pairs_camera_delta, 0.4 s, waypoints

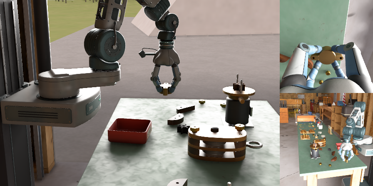R 105 -24 1547, 0 97 26, 77 -16 62, 47, tips 0 -32 157, 34 0 157, 0 35 157, -32 0 157. Base. Camera 449, 0 -97 -26

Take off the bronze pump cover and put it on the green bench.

position x=+0 y=+42 z=+11 rotation rx=-0.2 ry=-0.4 rz=-0.5 grip=-15 thumb thumb_x=+0 thumb_y=+20 thumb_z=-8 index index_x=-29 index_y=+0 index_z=-14 middle middle_x=+0 middle_y=-30 middle_z=-14 ring ring_x=+29 ring_y=+0 ring_z=-14 | base forward=+0 left=+0 turn_left=+0.0
